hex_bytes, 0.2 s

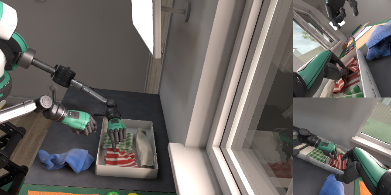R -158 641 946, 20 92 35, 97 -23 5, 32, tips 15 15 124, 15 79 126, 6 43 74, -9 41 66, -21 39 59. L -39 752 997, 23 80 -55, -10 58 81, 0, tips 16 -38 124, 17 -53 125, 6 -45 62, -10 -43 56, -22 -42 51. Base. Camera 808, 6 44 90, 99 -13 0

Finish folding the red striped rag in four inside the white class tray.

800800800800800800AAF8008008008008008008008008008008008008008008008068688157FF7DA7ECFFF800800800800800800800800800800800800800800800800800800
